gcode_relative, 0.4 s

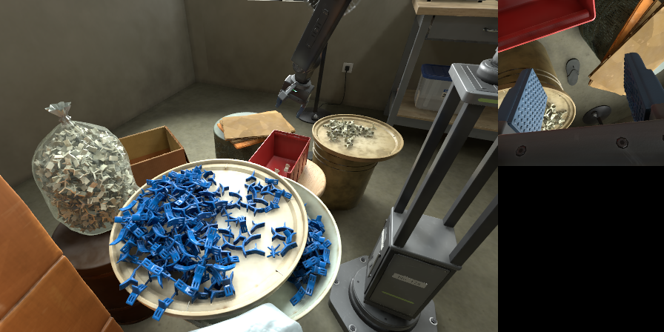R 492 -211 679, 30 -10 -95, 95 -2 31, 73. Camera 257 641 1086, 34 -72 -61, -91 -42 -2

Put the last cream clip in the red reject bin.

G91 G1 X-0.1 Y-1.0 Z0.6 A0.1 B-0.4 C0.2 S73.3
